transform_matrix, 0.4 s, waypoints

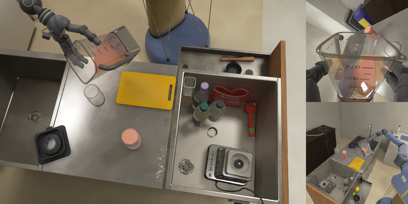R 320 -729 1169, 85 26 -45, -24 -56 -79, 126, tips 0 -74 177, 15 75 178, -15 73 178. Camera 913 -792 2041, -30 15 -94, 60 80 -6
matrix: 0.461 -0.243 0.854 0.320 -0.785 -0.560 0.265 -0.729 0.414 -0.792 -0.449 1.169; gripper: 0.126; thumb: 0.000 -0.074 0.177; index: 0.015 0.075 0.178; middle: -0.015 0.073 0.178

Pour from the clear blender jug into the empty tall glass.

matrix: 0.442 -0.241 0.864 0.322 -0.822 -0.494 0.282 -0.735 0.359 -0.835 -0.416 1.156; gripper: 0.111; thumb: 0.000 -0.041 0.178; index: 0.015 0.046 0.180; middle: -0.015 0.044 0.179
